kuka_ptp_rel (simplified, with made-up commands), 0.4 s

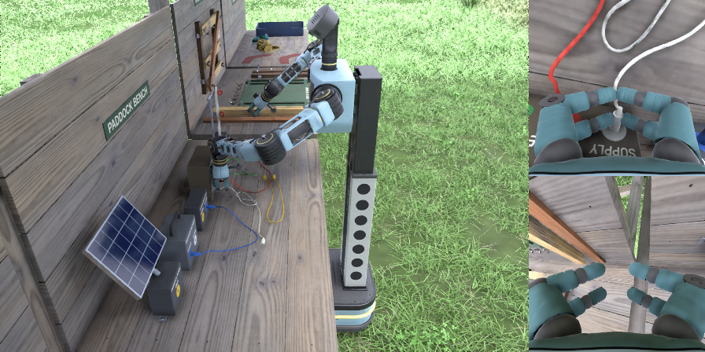R joints 39 101 -70 134 22 -56 -8, 422 -445 145, 61 -35 -71, 32 93 -18, 25, tips 19 -20 109, 19 21 109, -19 21 109, -19 -21 110. L joints 64 39 -85 86 70 -76 -31, 502 185 29, 2 0 -100, -19 98 -1, 0, tips 19 6 108, 19 -8 108, -19 -10 107, -19 12 107. Torso joints 785. Base. Camera 209 1732 977, 6 -87 -49, -100 -5 -4

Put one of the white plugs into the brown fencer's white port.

R: PTP_REL {A1 -0.01, A2 0.08, A3 -0.03, A4 0.05, A5 -0.04, A6 0.05, A7 0.06}
L: PTP_REL {A1 0.04, A2 -0.14, A3 0.00, A4 -0.14, A5 0.01, A6 -0.03, A7 -0.01}
L: GRIP(20.4)
L: SET_thumb({thumb_x 0.0, thumb_y 29.4, thumb_z 16.0})
L: SET_index({index_x 0.0, index_y -34.2, index_z 24.2})
L: SET_middle({middle_x 0.0, middle_y -30.4, middle_z 23.8})
L: SET_ring({ring_x 0.0, ring_y 29.6, ring_z 23.1})
